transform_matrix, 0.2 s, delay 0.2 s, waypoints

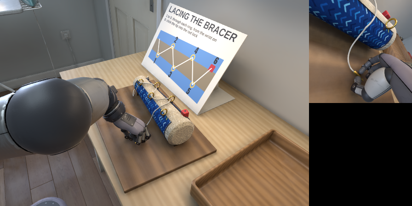R 455 -224 10, 0 0 -100, 54 -84 0, 2, tips 14 30 90, 15 52 92, 5 37 57, -9 35 50. Base. Camera 208 -573 509, 52 57 -63, 74 -67 1
matrix: 0.840 0.542 -0.001 0.455 0.542 -0.840 0.003 -0.224 0.001 -0.003 -1.000 0.010; gripper: 0.002; thumb: 0.014 0.030 0.090; index: 0.015 0.052 0.092; middle: 0.005 0.037 0.057; ring: -0.009 0.035 0.050
base: 0.000 0.000 0.000

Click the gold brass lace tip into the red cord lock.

matrix: 0.840 0.542 -0.001 0.459 0.542 -0.840 0.003 -0.221 0.001 -0.003 -1.000 0.010; gripper: 0.003; thumb: 0.014 0.029 0.090; ring: -0.009 0.035 0.051
